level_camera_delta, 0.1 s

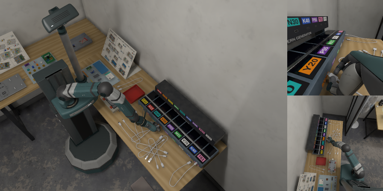R 63 1674 861, 50 76 40, 60 3 -80, 2, tips 19 34 108, 19 56 107, 6 45 62. Base. Camera 1703, -2 82 57, 100 3 0

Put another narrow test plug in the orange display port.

R501500499491491508498t501510494i501493496m500500500 B500500500
